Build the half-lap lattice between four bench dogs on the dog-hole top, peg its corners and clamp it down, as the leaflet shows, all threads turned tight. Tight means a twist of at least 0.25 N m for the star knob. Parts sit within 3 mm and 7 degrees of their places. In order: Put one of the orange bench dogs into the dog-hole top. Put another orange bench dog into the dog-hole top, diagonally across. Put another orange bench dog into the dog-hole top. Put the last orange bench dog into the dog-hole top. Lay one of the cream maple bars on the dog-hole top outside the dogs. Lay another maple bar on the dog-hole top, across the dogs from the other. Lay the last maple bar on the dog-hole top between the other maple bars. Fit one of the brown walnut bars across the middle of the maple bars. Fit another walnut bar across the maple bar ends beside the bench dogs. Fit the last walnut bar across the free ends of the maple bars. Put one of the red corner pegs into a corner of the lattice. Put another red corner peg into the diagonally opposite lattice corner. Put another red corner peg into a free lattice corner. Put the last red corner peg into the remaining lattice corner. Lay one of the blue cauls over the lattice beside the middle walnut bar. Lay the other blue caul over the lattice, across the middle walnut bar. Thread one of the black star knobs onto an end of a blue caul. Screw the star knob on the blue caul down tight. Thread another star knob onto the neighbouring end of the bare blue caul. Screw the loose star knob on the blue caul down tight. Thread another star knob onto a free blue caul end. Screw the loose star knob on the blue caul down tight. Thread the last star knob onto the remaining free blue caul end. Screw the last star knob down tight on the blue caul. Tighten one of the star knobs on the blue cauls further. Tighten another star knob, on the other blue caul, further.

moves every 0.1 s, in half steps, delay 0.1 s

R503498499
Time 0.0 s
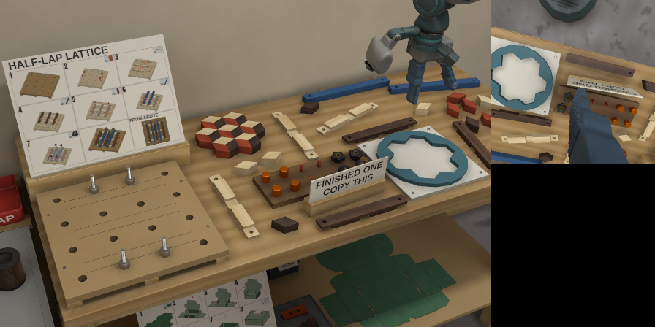C538 R604690564500600500407500462090e665584504

E505510
E516535
E530566
E541590
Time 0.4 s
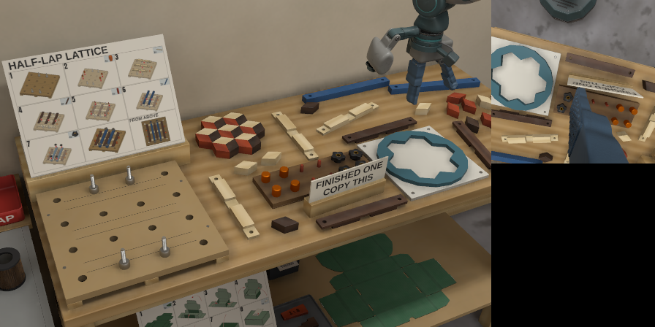C538 R604690565500600500407500462090e664584504

E543594
E536577
hold
hold
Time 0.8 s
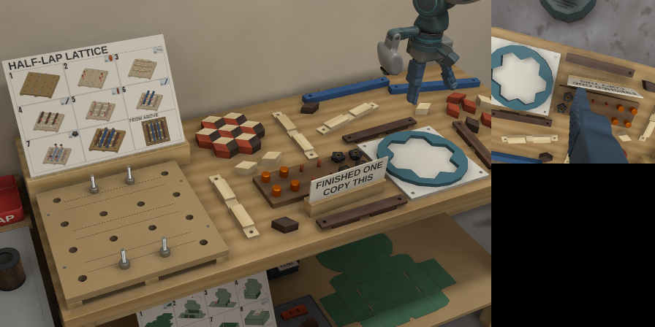C538 R604690564500600500407500462090e664584504

hold
hold
hold
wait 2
B500501500
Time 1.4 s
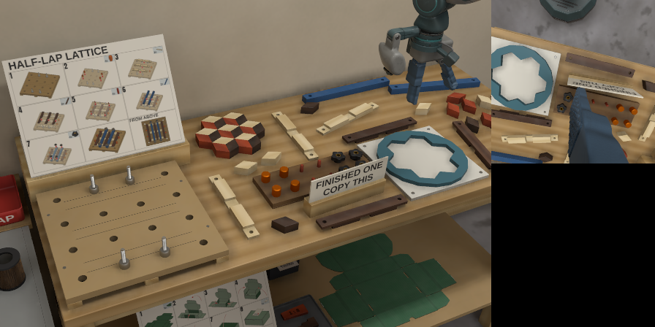C538 R604690564500600500407500462090e664584504

B502506500
B506514501
B509522502
B512530502
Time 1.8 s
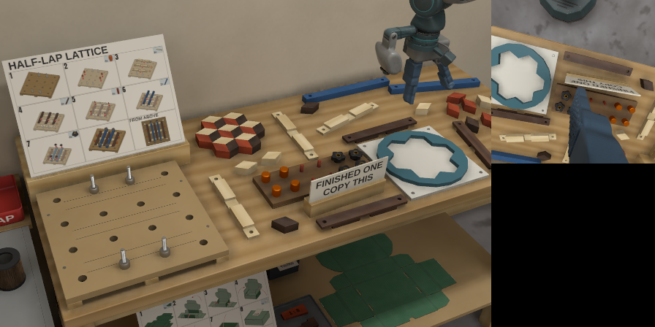C538 R600689564500600500407499462090e661584504

B515538502
B518545503
B520550504
B522555504
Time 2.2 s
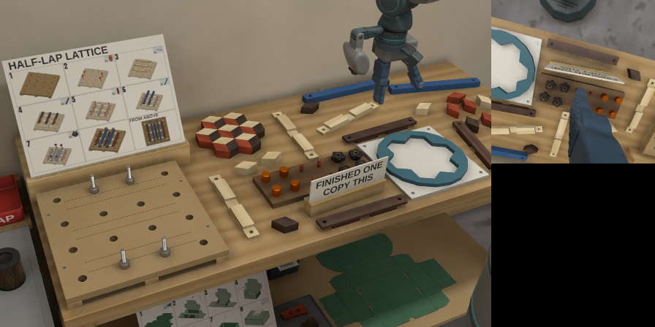C538 R580690564500600499408500461090e644584504

B524559504
B525563504
B525565504
B526566504
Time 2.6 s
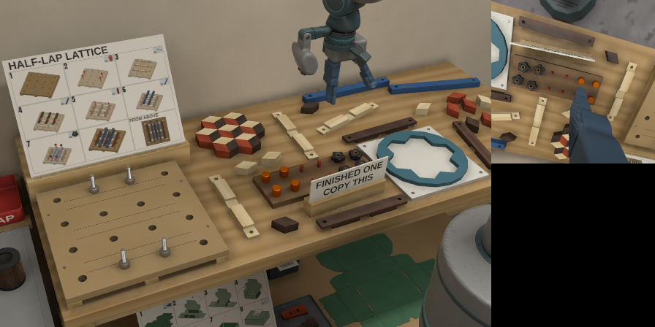C538 R551690562500600499408500460090e617584503

B526566505
B526565505
B525562504
B524559504
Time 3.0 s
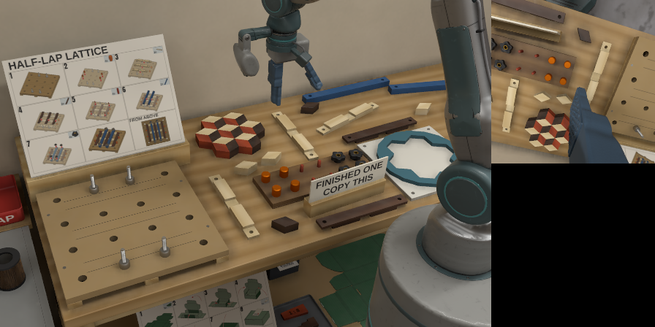C538 R519690559500600500409500459090e586584501

B522555504
B520551503
B517545502
B515538502
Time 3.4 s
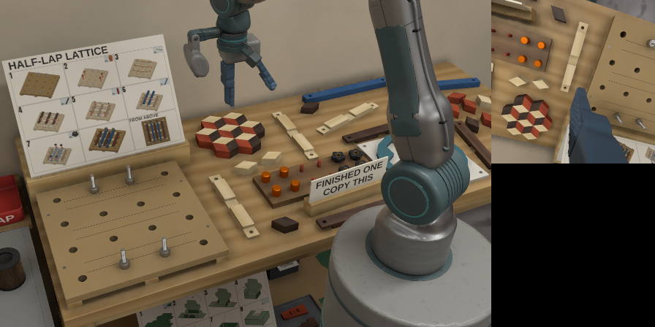C538 R496690557500600500409500458090e560584500

B512530502
B509522502
B506514501
hold
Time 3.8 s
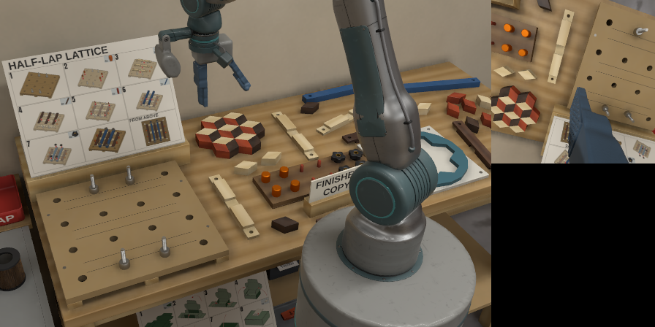C538 R480690556500600500409500458090e545584499

hold
hold
hold
hold
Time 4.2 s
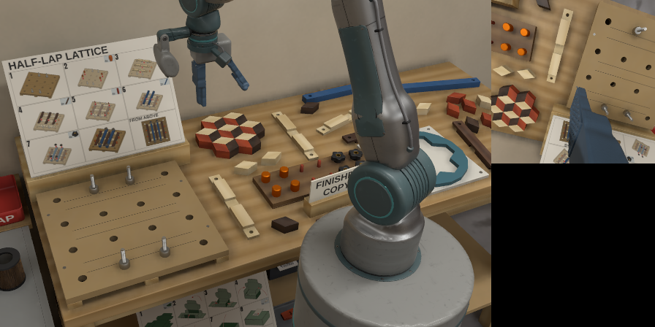C538 R480690556500600500409500458090e544584499

hold
hold
hold
R515510505
R529528514500500500460
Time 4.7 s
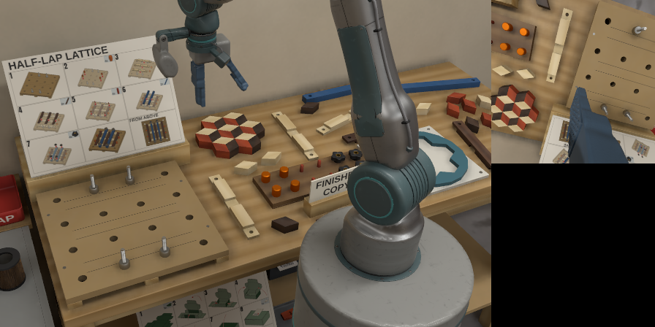C538 R480690556500600500409500458090e543584499

R551552524500500500460
R567572531500500500460
R577584538500500500460
R581588540502498501468
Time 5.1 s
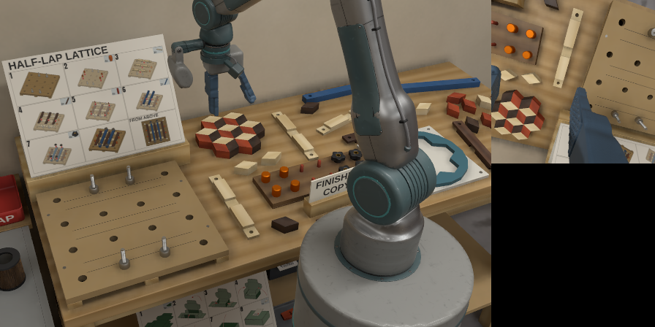C538 R489701561500600499409500458066e544585503

R583588539
R583588540
R581588539
R581590539
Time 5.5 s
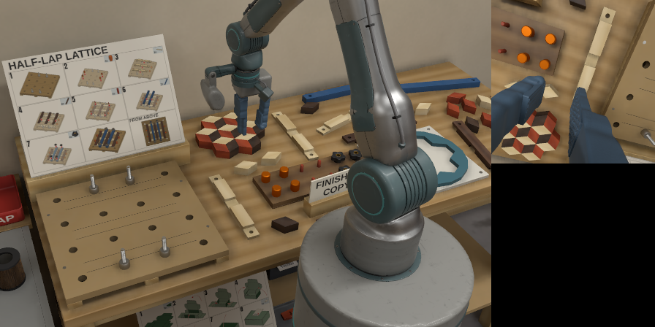C538 R506720570499600499410499457034e545589514

R578592540
R573592537
R560586529
R543574521
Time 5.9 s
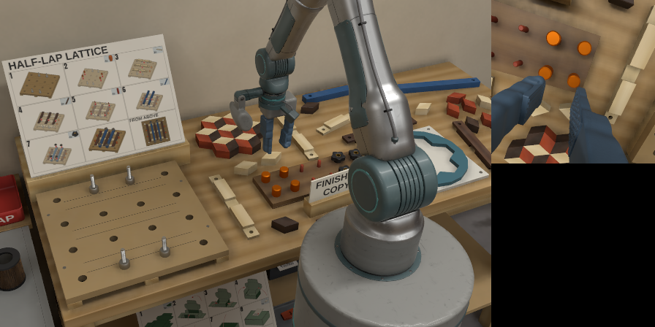C538 R522741579499600499410499457034e546598530

R525552512
R512532503
R503514499
hold
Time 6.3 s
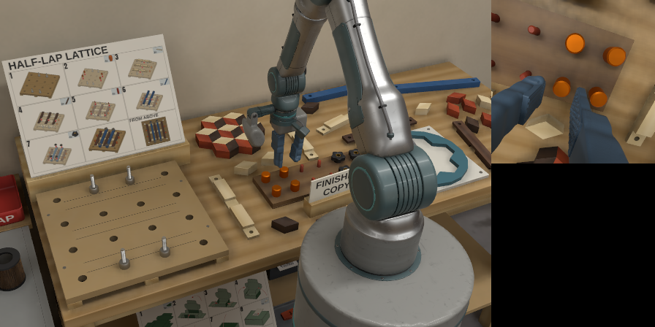C538 R529753582500600500410499457034e547606539

hold
R501498498
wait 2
R502496496
hold
